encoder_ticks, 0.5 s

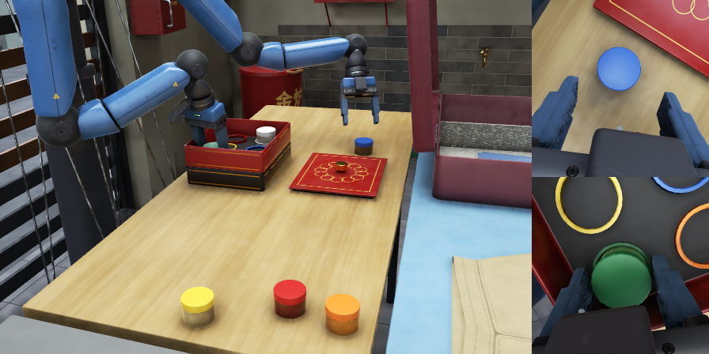R joints -42 -11 125 9 -102 -32, 291 22 90, 4 24 -97, 98 -22 -1, 60. L joints 25 32 63 32 -96 -91, 616 340 88, 19 -49 -85, -93 -37 0, 78. Torso joints 711. Base. Camera 835 -1091 526, -31 86 -39, 94 33 -4
1566,1923,3469,2148,883,1679,60,2336,2415,2762,2409,954,1017,78,711,0,0,2048

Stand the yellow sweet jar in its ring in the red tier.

1736,1951,3589,2180,812,1570,78,2335,2414,2764,2409,954,1018,78,711,0,0,2048
